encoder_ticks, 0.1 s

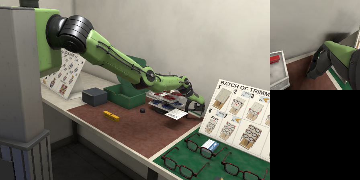R joints 42 37 33 -46 62, 592 -623 53, 25 0 -97, 24 -97 6, 54, tips 15 -1 124, 15 92 125, 6 44 66, -10 41 58. Torso joints 740. Base. Camera -639 -582 578, 91 24 -34, 28 -96 7
2522,2467,2420,1524,2756,54,15,-1,124,15,92,125,6,44,66,-10,41,58,740,0,0,2048

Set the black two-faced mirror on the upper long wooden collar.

2523,2465,2410,1534,2756,39,16,22,124,16,69,125,6,45,63,-10,42,56,759,0,0,2048
